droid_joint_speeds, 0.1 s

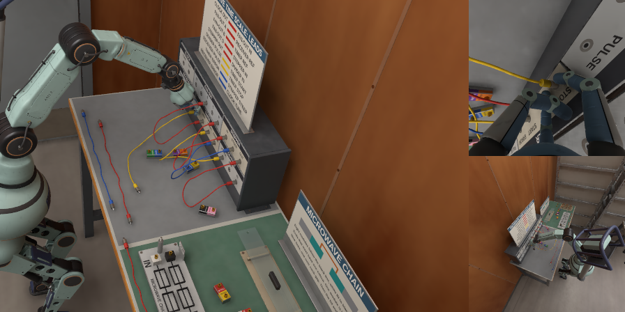R joints -11 21 93 -12 29 17, 609 102 102, 48 2 -88, 88 3 48, 32, tips 0 29 102, 19 10 146, -19 10 146. Torso joints 218. Base. Camera -18 -1400 1418, 36 64 -68, 92 -36 16

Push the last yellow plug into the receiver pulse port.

[-0.01, -0.19, 0.07, 0.03, 0.12, -0.03, 0.78, 0.000, 0.000, 0.000, 0.000, 0.000, 0.000, 0.000, 0.000, 0.000, 0.000, 0.000, 0.000, 0.00]
